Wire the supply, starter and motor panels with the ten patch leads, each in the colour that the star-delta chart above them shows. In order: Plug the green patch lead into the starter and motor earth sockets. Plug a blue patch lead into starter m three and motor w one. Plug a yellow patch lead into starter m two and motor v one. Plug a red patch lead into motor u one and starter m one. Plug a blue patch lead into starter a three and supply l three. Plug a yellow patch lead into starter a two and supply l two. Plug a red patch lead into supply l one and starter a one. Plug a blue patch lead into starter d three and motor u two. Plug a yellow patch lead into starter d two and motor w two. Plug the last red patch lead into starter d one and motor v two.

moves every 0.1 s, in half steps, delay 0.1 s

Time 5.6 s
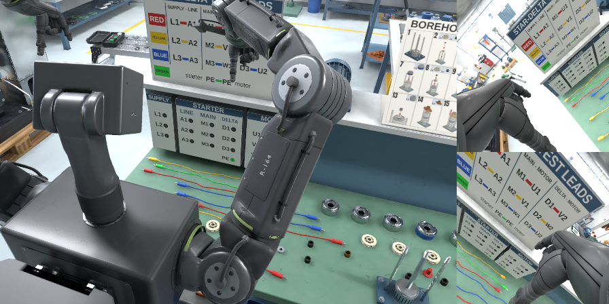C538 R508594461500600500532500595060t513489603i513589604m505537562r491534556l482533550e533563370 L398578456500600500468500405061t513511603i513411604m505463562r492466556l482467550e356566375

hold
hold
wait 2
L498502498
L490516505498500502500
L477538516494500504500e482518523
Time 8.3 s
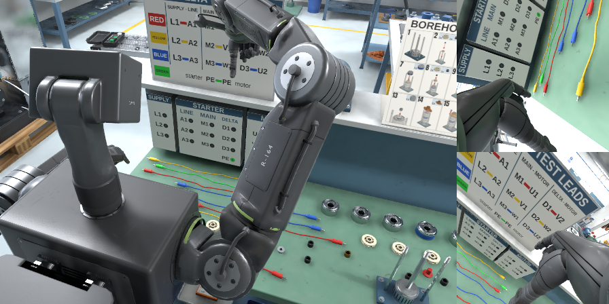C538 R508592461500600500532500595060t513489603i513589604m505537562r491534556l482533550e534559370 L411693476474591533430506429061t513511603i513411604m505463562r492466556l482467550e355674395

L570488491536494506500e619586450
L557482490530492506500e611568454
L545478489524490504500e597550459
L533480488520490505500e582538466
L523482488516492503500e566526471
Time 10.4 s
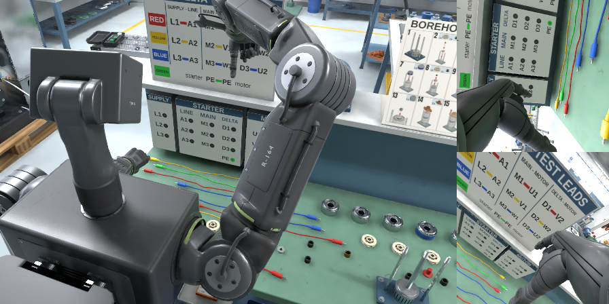C538 R508592461500600500532500595060t513489603i513589604m505537562r491534556l482533550e534559370 L428688474466574558434526429061t513511603i513411604m505463562r492466556l482467550e387695380

R486524503496490496500e505514520
R476540508494484494500e510524531
R467556510494478494500e515534543
R457572513491470493500e518546553
R445584514491464493500e522558563
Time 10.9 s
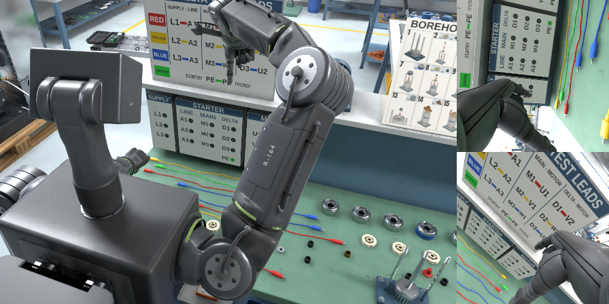C538 R505598462503600497525502597060t513489603i513589604m505537562r491534556l482533550e535562374 L428688474466574558434526429061t513511603i513411604m505463562r492466556l482467550e387695380

R437592512492458495500e525572568
R429598511494454496500e527588572
R422598507498450500500e527604574
R420596505502450504500e529618572
R420588503509450507500e529634568
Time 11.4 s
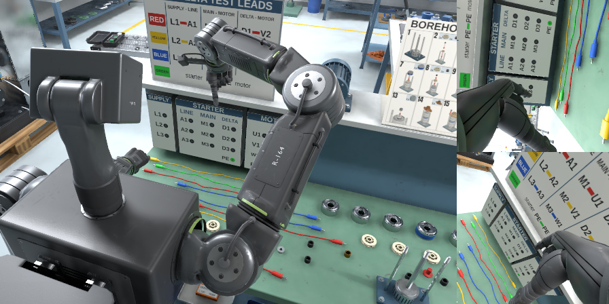C538 R492617465509599493496507600060t513489603i513589604m505537562r491534556l482533550e540576388 L428688475466574558434526429061t513511603i513411604m505463562r492466556l482467550e387695380

R426576501515452513500e528648560
R436564502519458519500e527664548
R454552505526466522500e524678534
R475544510530474526500e519684519 Le500500502
R499540514534484526500e512690501
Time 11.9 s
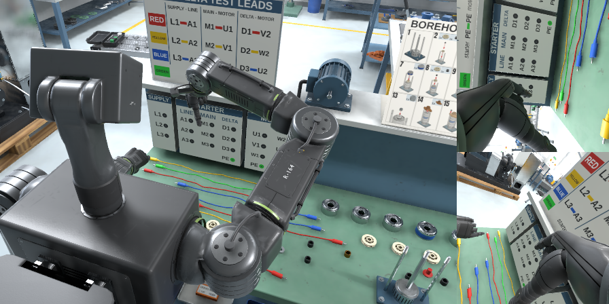C538 R477633467501600505463496593060t513489603i513589604m505537562r491534556l482533550e545606400 L428688475466574558434526429061t513511603i513411604m505463562r492466556l482467550e387695380

R519542517538492521500e503694484
R537550513541498515500e494694466
R553562510541502507500e484692447
R566570503540508499500e473684432
R584578496537516491500e464674414
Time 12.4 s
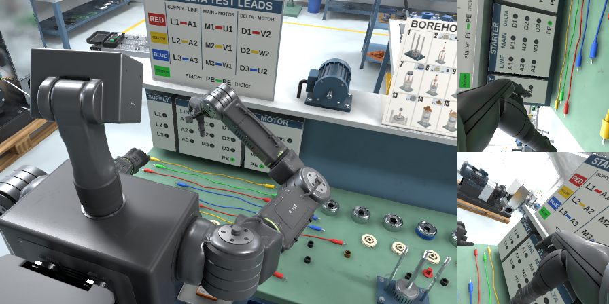C538 R480642471487594530459467585060t513489603i513589604m505537562r491534556l482533550e546645397 L428688475466574558434526429061t513511603i513411604m505463562r492466556l482467550e387696380

R601586485533524484500e457662401
R618594474527532478500e452646389
R630598461520538473500e450628381
R639600446512542467500e449608377
R642600432503542462500e449590375
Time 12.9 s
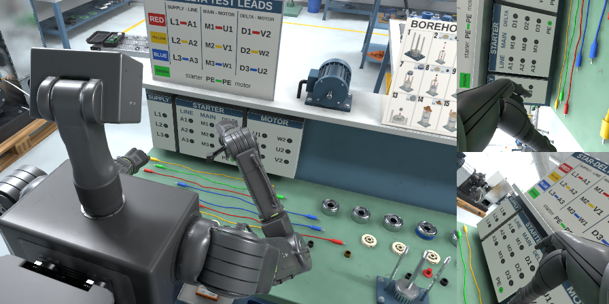C538 R501659469502586551468452582060t513489603i513589604m505537562r491534556l482533550e538678376 L428688474466574558434526429061t513511603i513411604m505463562r492466556l482467550e387695380

R641596418497542460500e451572377
R634590409491540459500e454558383
R622582403487538459500e457544393
R608570404483534461500e459532405
R592558409484530465500e464522416 L500498498
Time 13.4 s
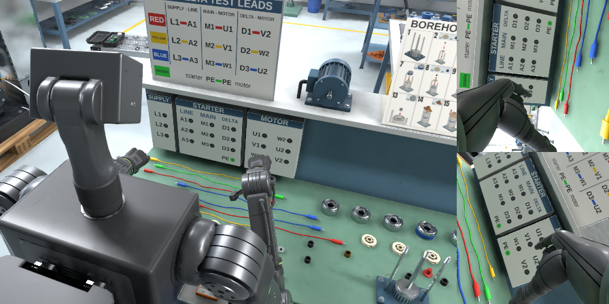C538 R531678453538581545480460589060t513489603i513589604m505537562r491534556l482533550e528693351 L428688474466574558434526429061t513511603i513411604m505463562r492466556l482467550e387695380

R575546421484524471500e469514432
R556534434486520477500e476510447
R539522451489514483500e484506465
R522512470e489502481
hold
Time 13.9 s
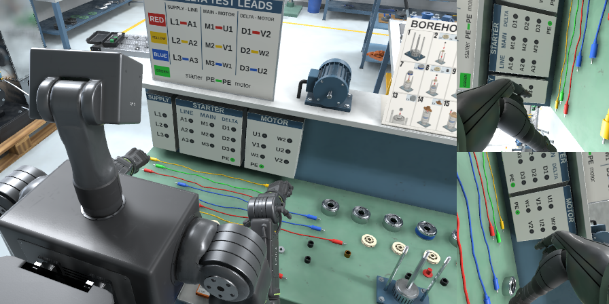C538 R547688436560575529489472595060t513489603i513589604m505537562r491534556l482533550e523696337 L428688474466574558434526429061t513511603i513411604m505463562r492466556l482467550e387695381

hold
hold
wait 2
R498498496
hold
hold
